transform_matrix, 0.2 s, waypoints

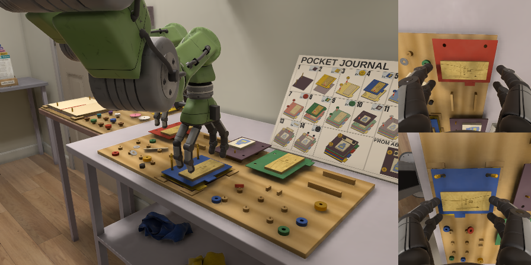R 414 -7 865, 0 -1 -100, 100 2 0, 92, tips 18 -54 147, 18 54 147, -18 54 147, -18 -54 147. L 580 274 870, 0 0 -100, 100 1 0, 120, tips 18 68 147, 18 -68 147, -18 -68 147, -18 68 147. Base. Camera -100 -529 1183, 66 68 -33, 71 -70 -2
right matrix: -0.022 1.000 0.001 0.414 1.000 0.022 -0.014 -0.007 -0.014 0.000 -1.000 0.865; gripper: 0.092; thumb: 0.018 -0.054 0.147; index: 0.018 0.054 0.147; middle: -0.018 0.054 0.147; ring: -0.018 -0.054 0.147
left matrix: -0.012 1.000 0.000 0.580 1.000 0.012 -0.003 0.274 -0.003 0.000 -1.000 0.870; gripper: 0.120; thumb: 0.018 0.068 0.147; index: 0.018 -0.068 0.147; middle: -0.018 -0.068 0.147; ring: -0.018 0.068 0.147
base: 0.000 0.000 0.000

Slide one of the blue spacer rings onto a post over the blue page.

right matrix: -0.053 0.999 0.002 0.410 0.998 0.053 -0.032 -0.016 -0.032 0.000 -0.999 0.866; gripper: 0.079; thumb: 0.018 -0.050 0.147; index: 0.018 0.043 0.145; middle: -0.018 0.043 0.145; ring: -0.018 -0.043 0.145
left index: 0.018 -0.069 0.147
